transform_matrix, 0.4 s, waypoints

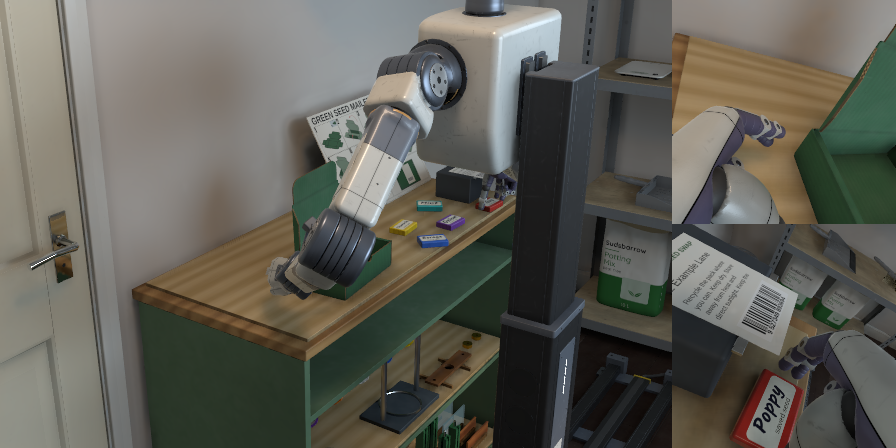R 286 -614 31, 19 -2 -98, -8 -100 1, 82, tips 15 -2 125, 24 95 126, 6 95 125, -10 40 66, -21 39 59. L 353 157 87, 3 -85 -53, -100 -7 5, 96, tips 15 12 123, 23 -106 124, 6 -107 125, -10 -40 66, -22 -39 60. Base. Camera -677 1542 903, 53 -76 -38, -82 -57 0
right matrix: 0.979 -0.084 0.185 0.286 -0.081 -0.996 -0.022 -0.614 0.186 0.006 -0.982 0.031; gripper: 0.082; thumb: 0.015 -0.002 0.125; index: 0.024 0.095 0.126; middle: 0.006 0.095 0.125; ring: -0.010 0.040 0.066; little: -0.021 0.039 0.059
left matrix: 0.080 -0.996 0.030 0.353 -0.524 -0.067 -0.849 0.157 0.848 0.052 -0.527 0.087; gripper: 0.096; thumb: 0.015 0.012 0.123; index: 0.023 -0.106 0.124; middle: 0.006 -0.107 0.125; ring: -0.010 -0.040 0.066; little: -0.022 -0.039 0.060
base: 0.000 0.000 0.000

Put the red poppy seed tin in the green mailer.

right matrix: 0.979 -0.085 0.186 0.287 -0.082 -0.996 -0.023 -0.613 0.187 0.008 -0.982 0.027; gripper: 0.069; thumb: 0.015 0.005 0.125; index: 0.024 0.088 0.126; middle: 0.006 0.087 0.125
left matrix: 0.080 -0.996 0.030 0.353 -0.523 -0.067 -0.850 0.157 0.849 0.052 -0.526 0.087; thumb: 0.015 0.013 0.123; index: 0.024 -0.106 0.124; ring: -0.010 -0.040 0.067
